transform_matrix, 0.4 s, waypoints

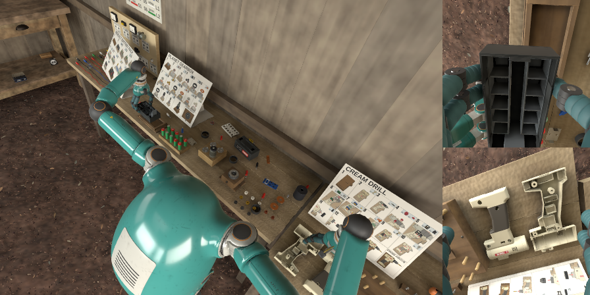R 257 -466 223, 0 0 -100, 27 96 0, 126, tips 0 -75 146, 12 74 147, -12 74 147. L 311 650 156, 0 -1 -100, 100 -1 0, 64, tips 0 42 145, 12 -39 146, -12 -38 147. Base. Camera -284 -357 1075, 55 41 -73, 68 -72 11
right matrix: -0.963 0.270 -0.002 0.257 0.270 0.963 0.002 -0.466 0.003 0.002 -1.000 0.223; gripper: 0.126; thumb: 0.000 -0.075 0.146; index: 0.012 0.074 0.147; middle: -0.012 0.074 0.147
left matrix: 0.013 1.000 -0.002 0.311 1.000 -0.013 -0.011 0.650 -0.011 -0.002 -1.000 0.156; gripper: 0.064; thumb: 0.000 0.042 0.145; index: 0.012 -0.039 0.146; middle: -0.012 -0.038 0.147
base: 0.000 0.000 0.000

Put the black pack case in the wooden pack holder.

right matrix: -0.963 0.270 -0.002 0.257 0.270 0.963 0.003 -0.466 0.003 0.002 -1.000 0.223
left matrix: 0.013 1.000 -0.002 0.311 1.000 -0.013 -0.011 0.650 -0.011 -0.002 -1.000 0.157; gripper: 0.049; thumb: 0.000 0.025 0.143; index: 0.012 -0.025 0.144; middle: -0.012 -0.025 0.145
base: -0.018 0.043 0.000
